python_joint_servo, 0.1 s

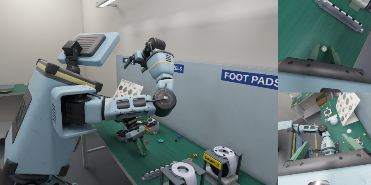R joints 115 30 -39 97 -63 91 0, 442 -63 463, -9 79 -61, 97 -7 -24, 110. L joints 90 -6 -87 90 -128 65 22, 392 -227 33, 14 -52 -84, -96 -27 0, 34. Torso joints 409. Base. Camera -130 -927 578, 56 79 -24, 82 -57 1
right.servo_j([2.001, 0.516, -0.685, 1.686, -1.096, 1.583, 0.003])
right.gripper.move(0.110)
left.servo_j([1.563, -0.100, -1.519, 1.573, -2.239, 1.128, 0.378])
left.gripper.move(0.034)
torso.move(0.409)
base.move(0.000, 0.000, 0.000)

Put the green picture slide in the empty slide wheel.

left.servo_j([1.542, -0.102, -1.532, 1.550, -2.255, 1.099, 0.368])
